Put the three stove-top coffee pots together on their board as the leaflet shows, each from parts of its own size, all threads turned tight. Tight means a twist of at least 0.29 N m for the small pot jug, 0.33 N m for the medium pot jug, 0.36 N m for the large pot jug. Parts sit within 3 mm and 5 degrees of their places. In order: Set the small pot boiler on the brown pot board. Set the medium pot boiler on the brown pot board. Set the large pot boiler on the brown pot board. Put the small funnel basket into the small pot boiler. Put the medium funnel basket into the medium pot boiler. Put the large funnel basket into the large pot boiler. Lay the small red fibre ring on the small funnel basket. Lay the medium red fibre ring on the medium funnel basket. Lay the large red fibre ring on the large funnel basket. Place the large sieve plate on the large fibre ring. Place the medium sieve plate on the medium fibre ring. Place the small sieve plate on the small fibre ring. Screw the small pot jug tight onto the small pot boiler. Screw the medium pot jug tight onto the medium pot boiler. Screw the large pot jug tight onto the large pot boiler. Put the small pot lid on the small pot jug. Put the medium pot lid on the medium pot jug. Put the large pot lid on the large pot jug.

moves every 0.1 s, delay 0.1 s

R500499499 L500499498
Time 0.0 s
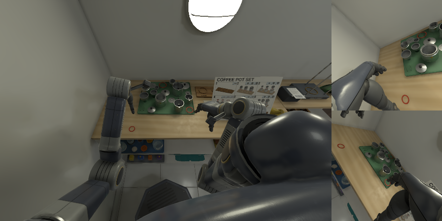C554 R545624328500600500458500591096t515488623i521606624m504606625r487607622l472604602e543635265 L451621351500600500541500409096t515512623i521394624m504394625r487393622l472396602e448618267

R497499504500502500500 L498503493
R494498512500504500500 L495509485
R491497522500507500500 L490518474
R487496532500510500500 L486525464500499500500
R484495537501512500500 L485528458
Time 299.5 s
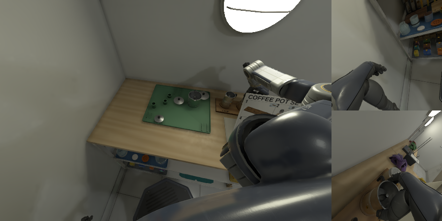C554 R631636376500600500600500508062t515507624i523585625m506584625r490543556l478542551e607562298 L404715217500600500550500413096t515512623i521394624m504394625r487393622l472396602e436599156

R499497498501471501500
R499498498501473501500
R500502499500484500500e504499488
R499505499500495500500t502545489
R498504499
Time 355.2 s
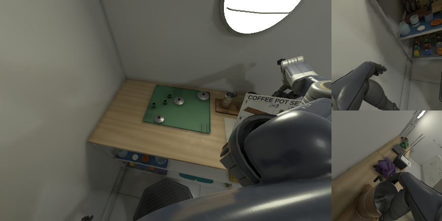C554 R666628368499600500599501490078t506497624i526590625m507591626r490543556l478542551e606560300 L404715217500600500550500413096t515512623i521394624m504394625r487393622l472396602e436600157

Rt502545499m500475495
Rt501545499i497474498
hold
Rt502545499
hold
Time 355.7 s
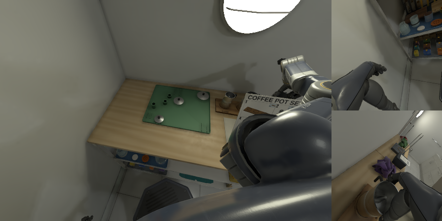C554 R666628368499600500599501488078t503498624i526590625m506591626r490543556l478542551e606560301 L404715217500600500550500413096t515512623i521394624m504394625r487393622l472396602e436600156

R500497499500497499500
R500496499500488499500
R500496498500480499500
R500496498500477500500
R500497499500476500500e509496478
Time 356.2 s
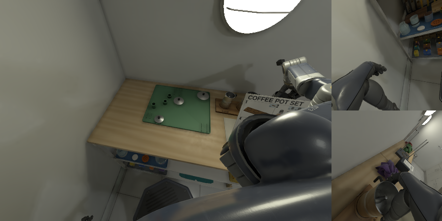C554 R666628368500600500600500504077t499498623i526590625m507592626r490543556l478542551e609559295 L404715217500600500550500413096t515512623i521394624m504394625r487393622l472396602e436600156

R500497500500476499500t505544499i497474497
R499497500501479499500
R499497500501488500500
R499499499
R499501499
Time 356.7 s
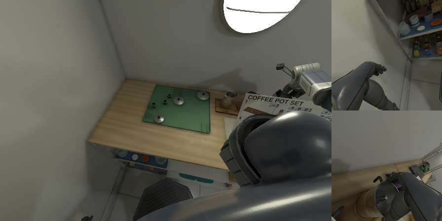C554 R666627368500600500591500541077t497499623i527589625m507592626r490543556l478542551e612559286 L404715217500600500550500413096t515512623i521394624m504394625r487393622l472396602e435600157

R499502499
R499501499t509543500i496475498m499473494
hold
hold
Rt505528502i497483499m499482497
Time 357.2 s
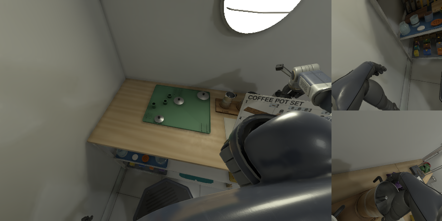C554 R666628369500600500591500541077t498499623i527589625m508592626r490543556l478542551e613559286 L404715217500600500550500413096t515512623i521394624m504394625r487393622l472396602e436600157

Rt501507501i499496500m500496500
Rt499499500i500501500m500501500
Rt499498500i500502500m500502500
Rt499498500i500503500m500503500
Rt502498500i499507500m500507500r500500501l500500501
Rt509497501i498516498m499513500r500500503l500498504
Rt512497501i497512498m499510499r500499503l500499503
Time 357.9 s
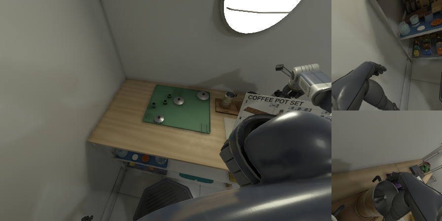C554 R666628368500600500591500541088t497492621i528594625m508596626r490543556l478542551e613559286 L404715217500600500550500413096t515512623i521394624m504394625r487393622l472396602e436600157

Rt515496501i497506499m498505499r500498507l501498505
Rt517497501r500499504l501500503
Rt515498500r500500504l500500503
Rt509500500r500500502l500500502
Rt498501500r500500502
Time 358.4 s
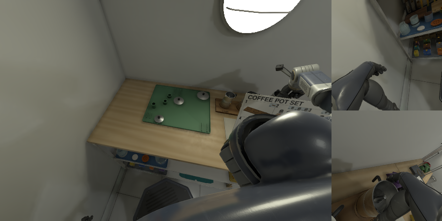C554 R666628368500600500591500541096t519487623i524606624m506606625r490541563l478540557e612560286 L404715217500600500550500413096t515512623i521394624m504394625r487393622l472396602e436600157

Rt493501500r500500502
Rr500500502l501500501
Rr500499501
hold
Rl500499501
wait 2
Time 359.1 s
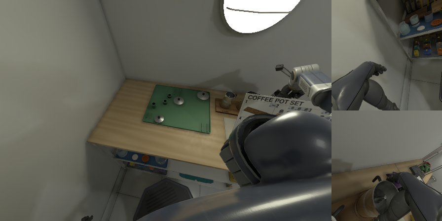C554 R666628368500600500591500541096t515488623i524606624m506606625r490540566l479539559e612560286 L404715217500600500550500413096t515512623i521394624m504394625r487393622l472396602e436600157

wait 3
R500498499
R500497499
R499495499
R499495499
hold
R499497500
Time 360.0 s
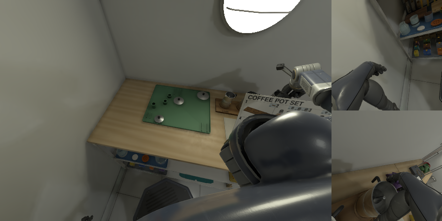C554 R666627368500600500591500541096t515488623i524606624m506606625r490540566l479539560e613559285 L404715217500600500550500413096t515512623i521394624m504394625r487393622l472396602e436600157

R499493500
R499488499
R499485499
R499486500
R499491499e500494501
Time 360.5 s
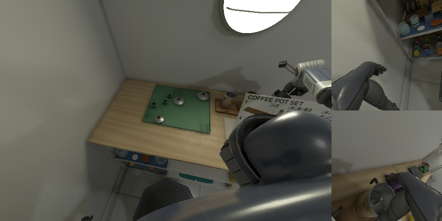C554 R666623368500600500591500541096t515488623i524606624m506606625r490540566l479539560e613557285 L404715217500600500550500413096t515512623i521394624m504394625r487393622l472396602e436600157

Re500496501
hold
R499499500
hold
hold
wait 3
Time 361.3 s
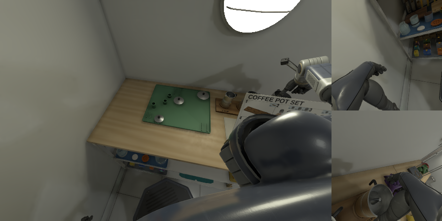C554 R666620368500600500591500541096t515488623i524606624m506606625r490540566l479539560e613555285 L404714217500600500550500413096t515512623i521394624m504394625r487393622l472396602e436599156

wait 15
R493491502500499500500t500514501i500488501m500491500
R486484507500498500500t500518501i500484501m500487500
R472484514500496500500t500516501i500486500m500488500
R458490520500495500500t500514500i500488500m500488500e497489507
R453496522500494500500t500513500i500487500m500488500e496490510
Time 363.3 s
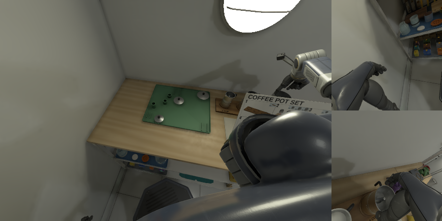C554 R657615373500600500589500545072t515505624i524590625m506593625r490540566l479539560e612552285 L404715217500600500550500413096t515512623i521394624m504394625r487393622l472396602e436599157

R452500521500494500500t500512500i500487500m500488500e495491511
R451502520500494500500t500511500i500488500m500488500
R450504518500494500500t500509500i500488500m500488500
R450505516500494501500t500508500i500494500m500488500
R450505514500494500500t500501500i500495500m500495500e493498516
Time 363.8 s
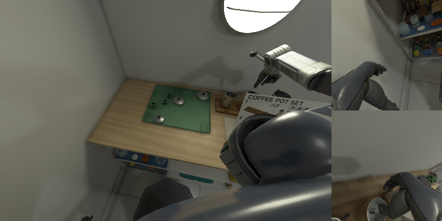C554 R630616384500600500584499555035t515522624i524570625m506574625r490540566l479539560e610548291 L404715217500600500550500413096t515512623i521394624m504394625r487393622l472396602e436599156

R449507513500494500500t500502500i500497500m500495500e492497516
R449507511500494500500t500502500e492500516
R449508508500493500500t500503500e492501515
R449509506500493501500t500506499i499496499m500497499e491501516
R449509504500494501500t500501500i499500500m500499500e491501515
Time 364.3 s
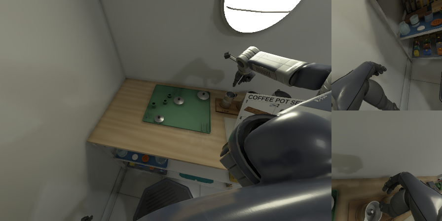C554 R603621391500600500576499565026t515526624i524566625m506567625r490540566l479539560e606548299 L404715217500600500550500413096t515512623i521394624m504394625r487393622l472396602e436599156

R448509502500494500500t500505499i499497499m500497499l500500499e490502516
R448509499500493500500t500499501i500502501m500501501l501500500e489503517
R448510497500493500500e488504517
R449511495500493500500l500500501e487504517
R449511493499493500500t500499500
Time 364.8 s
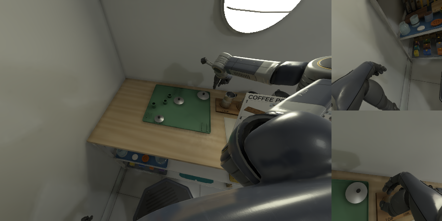C554 R574626391500600500568500574024t515528624i523566626m506567626r490540566l479539559e600549309 L404714217500600500550500413096t515512623i521394624m504394625r487393622l472396602e436599156

R450510491499494500500
R450510489500494501500e485507517
R451511486500493501500e483505517
R452511484500493500500e482508517
R452511482500494500500e479508518
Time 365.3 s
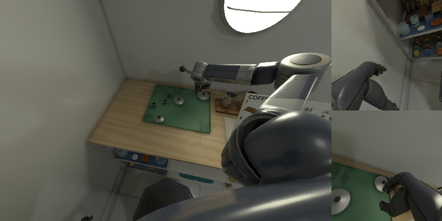C554 R547633385500600500558500582025t515527624i523567626m506567626r490540566l478539560e591552318 L405715217500600500550500413096t515512623i521394624m504394625r487393622l472396602e436599156

R452511481500494500500e479509517
R453512479500494500500e477510517
R454511477500494500500e476511516
R456511475500494500500e473512516
R456512473500494500500e473513514
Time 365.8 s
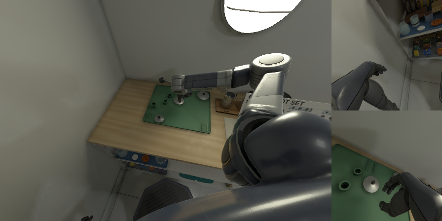C554 R521639374500600500548500588025t515527624i523567626m506567626r490540566l478539560e579557328 L405715217500600500550500413096t515512623i521394624m504394625r487393622l472396602e436599156

R457511473500494500500e468511514
R458511472500494501500e467512512
R462510473500495501500e470513509
R467509475500495500500e472513507
R475507480500496500500e476509505
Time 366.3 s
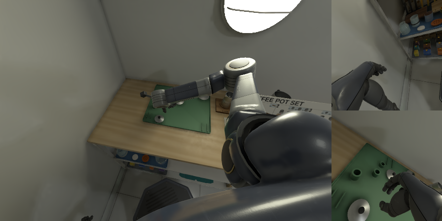C554 R498646360500600500538500592025t515527624i523567626m506567626r490540566l478539560e562565335 L405715217500600500550500414096t515512623i521394624m504394625r487393622l472396602e436600156

R483504485e483507503
R491502492500499500500e491502502
hold
hold
hold
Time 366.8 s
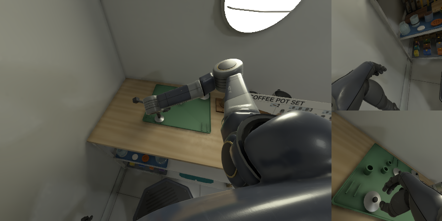C554 R491647355500600500535500594025t515527624i523567626m506567626r490540566l478539560e554567337 L405714217500600500550500413096t515512623i521394624m504394625r487393622l472396602e436599156

hold
hold
R501500499
R502500499
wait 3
R494506498
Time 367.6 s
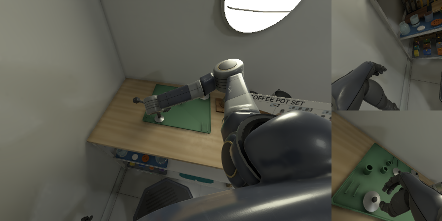C554 R492647355500600500535500594025t515527624i523567626m506567626r490540566l478539560e554567337 L405714217500600500550500413096t515512623i521394624m504394625r487393622l472396602e436599156

R488513496
R491515497
R497515499
R500512499500500501500
R501508499
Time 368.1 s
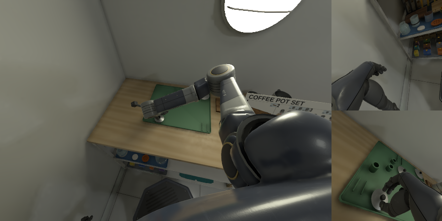C554 R488654354500600500535500594025t515527624i523567626m506567626r490540566l478539560e550572337 L405714217500600500550500413096t515512623i521394624m504394625r487393622l472396602e437599156

R501504499
hold
hold
hold
Rt500505500i500494500m500494500
hold
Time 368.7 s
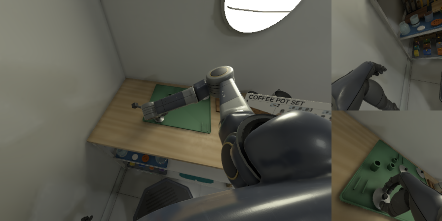C554 R488656354500600500535500594025t515527624i523566626m506567626r490540566l478539560e550574336 L405714217500600500550500413096t515512623i521394624m504394625r487393622l472396602e436599156

Rt500505500i500494500m500494500
Rt500504500i500494500m500494500
Rt500504500i500494500m500494500
Rt500504500i500493499m500494499
Rt500501499i500497499m500498499
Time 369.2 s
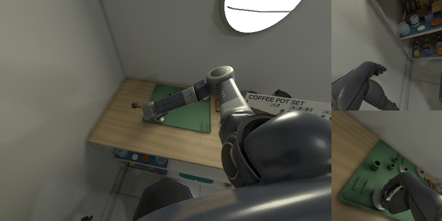C554 R488656354500600500535500594010t515533625i524558626m506558626r490540566l478539560e550574336 L405714217500600500550500413096t515512623i521394624m504394625r487393622l472396602e436599156

Rt500507498i499496498m500497498r500500499l501500499
Rt501513495i499495497m500495497r500500497l501500497
Rt502516495i499493497m500494497
Rr500500497l501500497
Ri498492498r500500497l501501497
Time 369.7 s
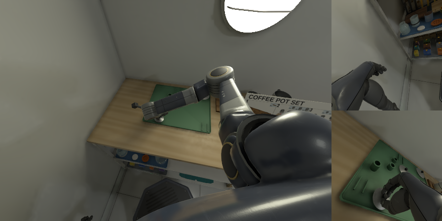C554 R488656354500600500535500594007t515534624i524557625m506557625r490540563l479539557e550574336 L405714217500600500550500413096t515512623i521394624m504394625r487393622l472396602e436599156

hold
Rr500500497l500500498
Rr500501497l500500498
R503494500
R507485501500502500500e506489501
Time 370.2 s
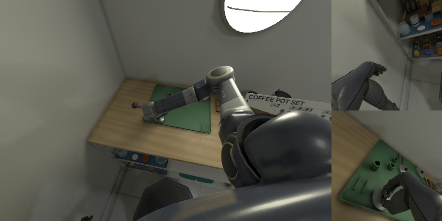C554 R488656354500600500535500594007t515535624i524557626m506557625r490540559l479539554e550574336 L405714217500600500550500413096t515512623i521394624m504394625r487393622l472396602e436599156

R518478504500506500500r500501498l500501498e515485500
R534476507500510500500e528484497
R544477510500513500500e536484494
R548479511500514500500r499501499l500501499e537485491
R549481510499514500500e537486488
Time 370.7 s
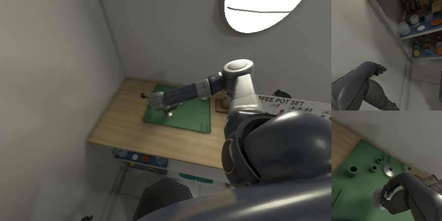C554 R504644357500600500550500586007t515535624i524557626m506557625r490541557l478540551e561566335 L405715217500600500550500413096t515512623i521394624m504394625r487393622l472396602e436599156

R548482511500515500500e536487486
R548483511500515500500e533487485
R549484510500515500500e531485483
R549484511500514499500
R549485511500514499500
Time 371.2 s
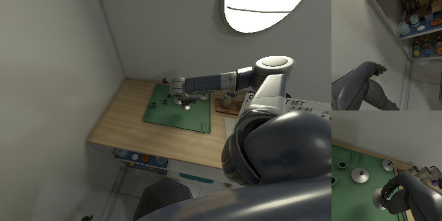C554 R528636363499600500571501571007t515535624i524557626m506557625r490542556l478541551e581559327 L405715217500600500550500413096t515512623i521394624m504394625r487393622l472396602e436599156

R550487511500515500500e525490480
R550486511500515500500e521489481
R549486511500515500500e518490482
R549487511500515499500e515493484
R550488511500515499500e515496484
